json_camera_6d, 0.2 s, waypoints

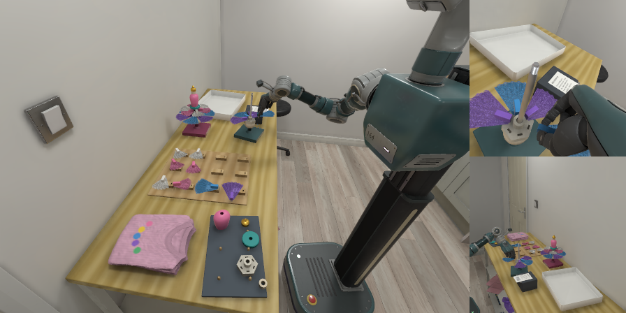R 132 -235 1141, -33 75 57, -6 -62 79, 0, tips 15 35 124, 16 57 125, 7 44 66, -10 42 59, -22 41 53. Base. Camera 634, 2 -80 -60
{"arm": {"position": [0.132, -0.235, 1.141], "rotation": [-0.941, -0.230, -0.247, -0.056, -0.616, 0.786], "gripper": 0.000, "thumb": [0.015, 0.035, 0.124], "index": [0.016, 0.057, 0.125], "middle": [0.007, 0.044, 0.066], "ring": [-0.010, 0.042, 0.059], "little": [-0.022, 0.041, 0.053]}, "base": [0.000, 0.000, 0.000]}

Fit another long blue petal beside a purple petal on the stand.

{"arm": {"position": [0.129, -0.236, 1.153], "rotation": [-0.943, -0.224, -0.245, -0.061, -0.609, 0.791], "gripper": 0.000, "thumb": [0.016, 0.045, 0.121], "index": [0.018, 0.047, 0.121], "middle": [0.007, 0.045, 0.064], "ring": [-0.010, 0.043, 0.057], "little": [-0.021, 0.041, 0.052]}, "base": [0.000, 0.000, 0.000]}
